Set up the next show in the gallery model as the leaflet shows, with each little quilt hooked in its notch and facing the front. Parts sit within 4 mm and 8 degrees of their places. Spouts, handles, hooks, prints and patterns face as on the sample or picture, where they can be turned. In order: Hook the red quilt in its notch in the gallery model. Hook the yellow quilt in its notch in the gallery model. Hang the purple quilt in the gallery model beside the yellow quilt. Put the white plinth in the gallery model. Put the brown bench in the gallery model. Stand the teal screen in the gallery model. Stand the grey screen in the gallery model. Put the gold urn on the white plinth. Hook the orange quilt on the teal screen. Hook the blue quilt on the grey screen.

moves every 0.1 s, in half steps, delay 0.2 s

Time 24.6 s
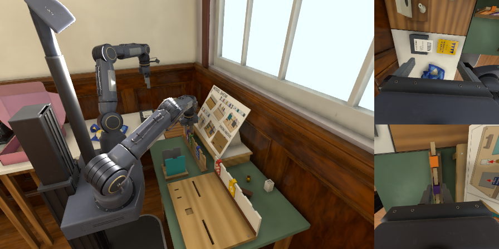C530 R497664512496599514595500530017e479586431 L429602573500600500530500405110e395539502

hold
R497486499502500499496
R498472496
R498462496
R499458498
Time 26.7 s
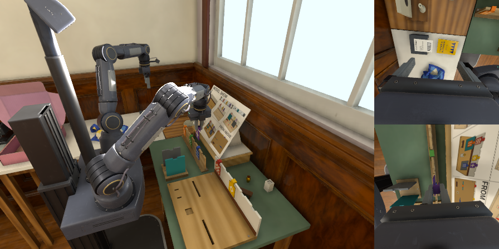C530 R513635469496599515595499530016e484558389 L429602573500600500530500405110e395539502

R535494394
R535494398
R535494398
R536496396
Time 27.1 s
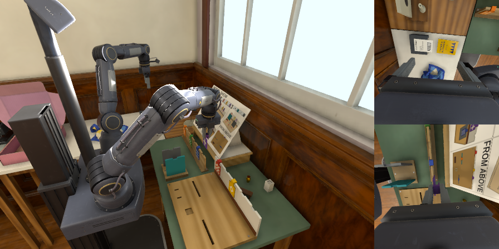C530 R521634447496599515595499530016e483555373 L429602573500600500530500405110e395539502

R537496393
R536498396
R536498396
R536498396
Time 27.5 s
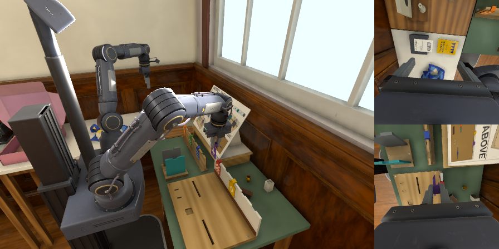C530 R530633426496599515595499530016e480553361 L429602573500600500530500405110e395539502

R538500395
R539502397
R538504395
R535504398
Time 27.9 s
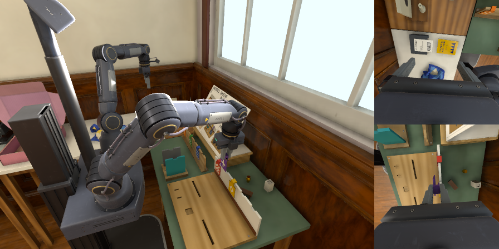C530 R538633405496599514595499530016e478554352 L429602573500600500530500405110e395539502

R532506406
R526510419
R517520447
R510532472
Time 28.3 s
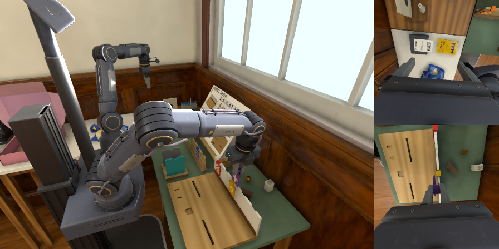C530 R545634387496599515595499530016e478556347 L429602573500600500530500405110e395539502

R502546490
R498556496
R497550499
R497536499
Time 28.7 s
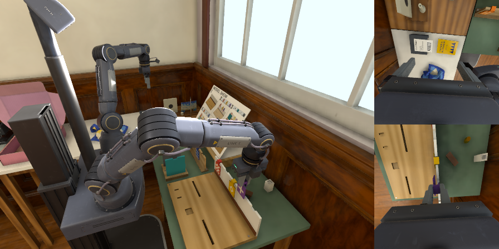C530 R547642379496599514595500530016e481559344 L429602573500600500530500405110e395539502

R498516501
hold
hold
R499498498
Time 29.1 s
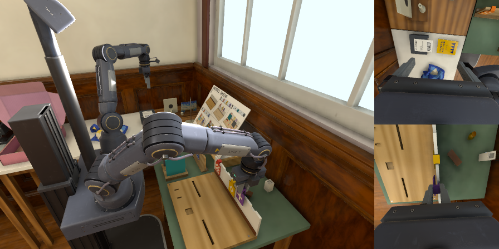C530 R547649379496599514595500530016e482561344 L429602573500600500530500405110e395539502

hold
R504502500499500503500
R507506501
R505514502
R500520500
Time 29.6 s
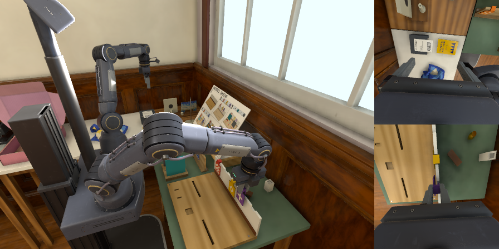C530 R548649379495599514595500530016e483562344 L429602573500600500530500405110e395539502

R497526499
R499528498
R499522498
R500516500
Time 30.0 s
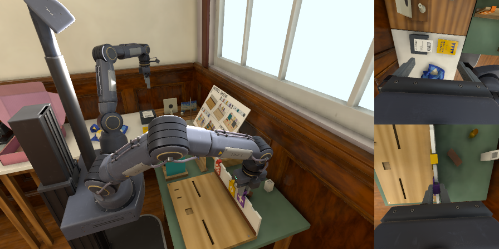C530 R549653380495599514595501530016e485564345 L429602573500600500530500405110e395539502

hold
R497502499
hold
hold
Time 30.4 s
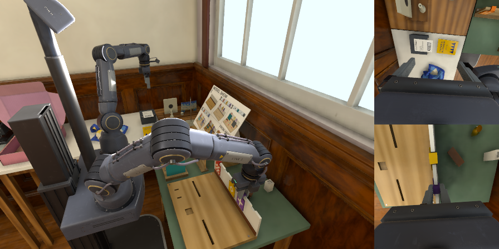C530 R549657380495599514595501530016e486565345 L429602573500600500530500405110e395539502

R499498498500500500512
hold
hold
hold
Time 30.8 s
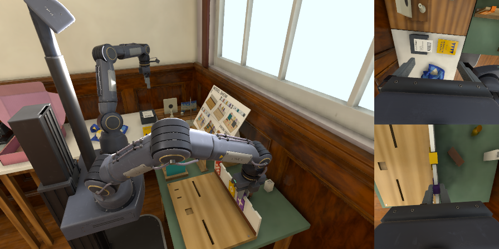C530 R549657380495599514595501530023e486565345 L429602573500600500530500405110e395539502

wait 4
R498500501
hold
hold
hold
R497484499
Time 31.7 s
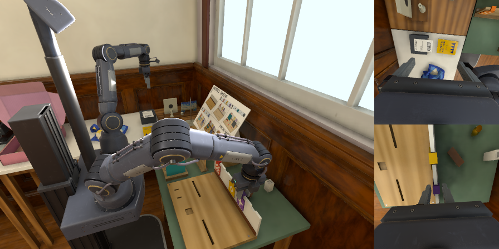C530 R549657380495599514595501530028e486565345 L429602573500600500530500405110e395539502

R498466501
R504452505502506499500
R511450511503512501518
R523458518503520501500
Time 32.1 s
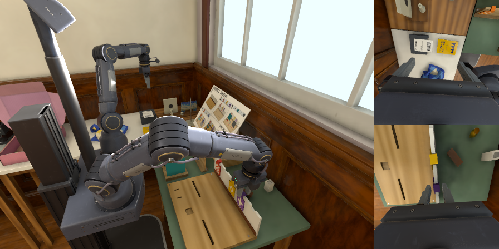C530 R549652380495599514596501529028e485563345 L429602573500600500530500405110e395539502

R530472524504530500500
R533486527504536500500
R532492525504538500500
R533496527504536500500
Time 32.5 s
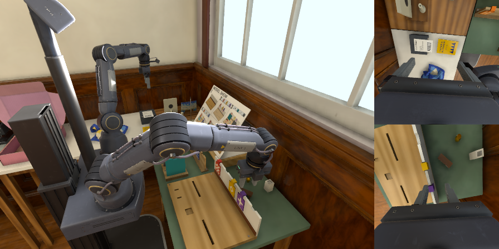C530 R554645384497598517599501513046e486563347 L429602573500600500530500405110e395539502

R534496525506536498500
R536500528506536498500
R536502528506536498500
R539506529504536498500
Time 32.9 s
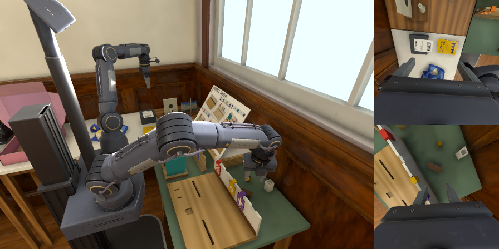C530 R562645390502598521599501486046e489565352 L429602573500600500530500405110e395539502

R540506528504538498500e522522521
R539508531506536498500e521522524
R540512528505536496500e518520527
R539514529505536496500
